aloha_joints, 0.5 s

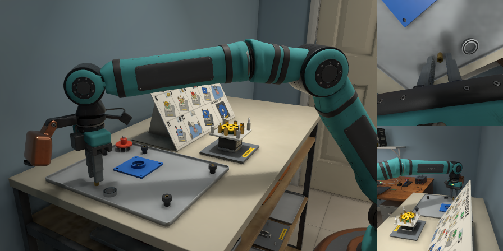R joints -51 31 65 0 84 -29, 631 698 33, 0 0 -100, -99 17 0, 22. Base. Camera -6 1088 399, 62 -72 -32, -76 -65 0
[-0.886, 0.545, 1.130, -0.001, 1.460, -0.514, 0.20, 0.000, 0.000, 0.000]

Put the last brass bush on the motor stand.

[-0.884, 0.541, 1.107, -0.001, 1.489, -0.516, 0.00, 0.000, 0.000, 0.000]
